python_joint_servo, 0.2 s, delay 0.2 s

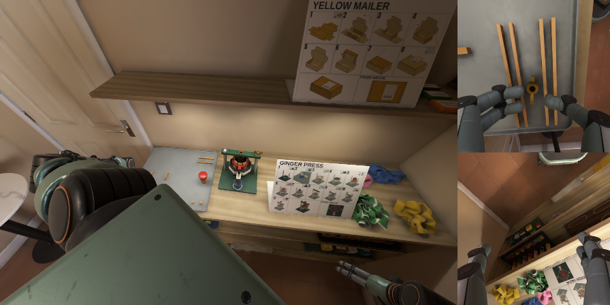R joints -8 10 119 9 -96 -85, 420 -269 1036, 25 0 -97, 0 100 0, 126, tips 0 -75 146, 12 74 147, -12 74 147. L joints -44 64 58 100 -41 -20, 118 703 904, 0 0 -100, -89 -45 0, 26, tips 0 22 129, 12 -21 131, -12 -21 131. Torso joints 945. Base. Head 41 48. Camera 111 54 1705, 50 44 -74, 66 -75 0
right.servo_j([-0.140, 0.172, 2.084, 0.161, -1.680, -1.485])
right.gripper.move(0.126)
right.move_thumb(0.000, -0.075, 0.146)
right.move_index(0.012, 0.074, 0.147)
right.move_middle(-0.012, 0.074, 0.147)
left.servo_j([-0.773, 1.125, 1.010, 1.738, -0.711, -0.357])
left.gripper.move(0.026)
left.move_thumb(0.000, 0.022, 0.129)
left.move_index(0.012, -0.021, 0.131)
left.move_middle(-0.012, -0.021, 0.131)
torso.move(0.945)
base.move(0.000, 0.000, 0.000)
head.move(0.723, 0.836)

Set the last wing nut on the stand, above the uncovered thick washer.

left.servo_j([-0.724, 1.091, 0.977, 1.695, -0.731, -0.370])
left.move_thumb(0.000, 0.023, 0.130)
left.move_middle(-0.012, -0.021, 0.130)
head.move(0.721, 0.837)
